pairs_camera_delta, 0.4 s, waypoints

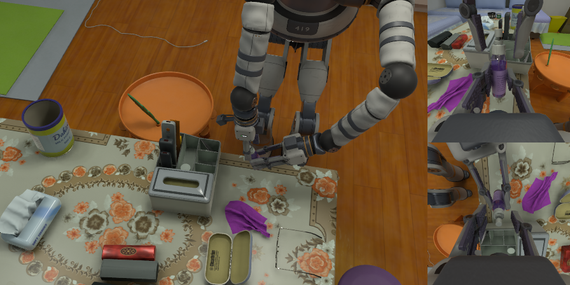R 108 15 1300, 14 56 82, -23 82 -52, 50. L 133 50 1346, -93 24 28, -2 -79 61, 28. Camera 1654, 0 -61 -79

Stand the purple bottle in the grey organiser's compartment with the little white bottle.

R: position x=+0 y=+0 z=+0 grip=-50 | L: position x=+0 y=+0 z=+0 grip=-28
